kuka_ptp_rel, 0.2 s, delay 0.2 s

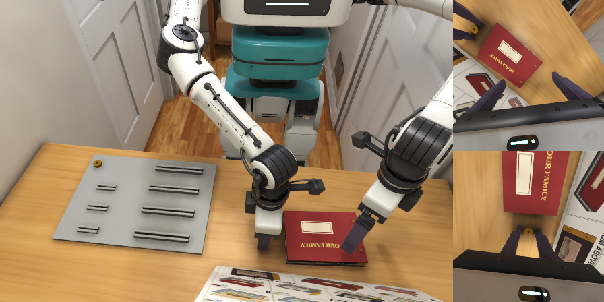R joints 88 -1 -110 46 102 -74 -44, 579 -29 14, 0 0 -100, 100 -3 0, 40. L joints 103 23 -120 69 -69 72 90, 571 181 83, 0 0 -100, -77 63 0, 128. Torso joints 375. Base. Camera 902 -75 686, -65 -7 -76, -8 100 -2

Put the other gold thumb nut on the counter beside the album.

L: GRIP(66.0)
